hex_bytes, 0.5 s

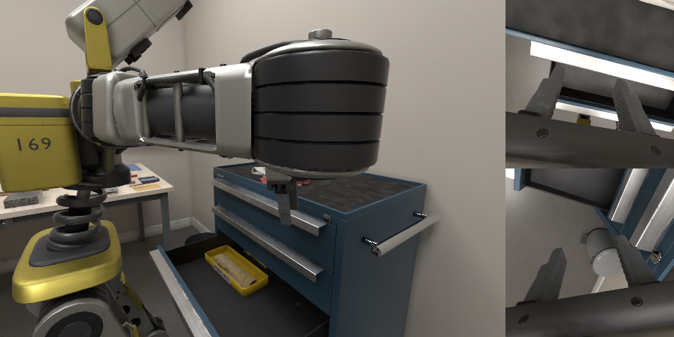R 81 193 487, 14 98 11, 38 -15 91, 56. L -106 134 936, 10 99 8, 61 0 -80, 55. Base. Camera 614, 0 20 98, 100 0 0

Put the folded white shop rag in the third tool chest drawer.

8008008008008008007CDBFC8F78E28008008007F4800800800
